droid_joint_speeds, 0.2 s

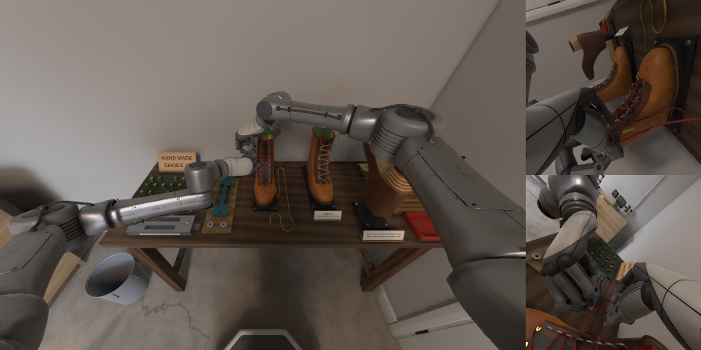R joints 87 32 -75 78 102 -50 -33, 733 62 203, 18 1 -98, 3 100 1, 0, tips 18 42 123, 20 57 124, 7 48 68, -11 47 60. L joints 49 50 -66 112 -6 -27 -4, 699 63 191, 95 -8 -31, 8 100 0, 6, tips 17 -35 122, 18 -67 124, 7 -47 79, -11 -43 71. Torso joints 672. Base. Head 0 42. Camera 140 1 617, 74 0 -67, 0 -100 0

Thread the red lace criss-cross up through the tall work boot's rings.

[0.00, 0.00, 0.00, 0.00, 0.00, 0.00, 0.00, 1.00, 0.000, 0.000, 0.000, 0.000, 0.000, 0.000, 0.000, 0.000, 0.000, 0.000, 0.000, 0.000, 0.00, 0.00, 0.00, 0.00, 0.00, 0.00, 0.00, 0.95, 0.000, 0.000, 0.000, 0.000, 0.000, 0.000, 0.000, 0.000, 0.000, 0.000, 0.000, 0.000, 0.000, 0.000, 0.000, 0.00, 0.00, 0.00]
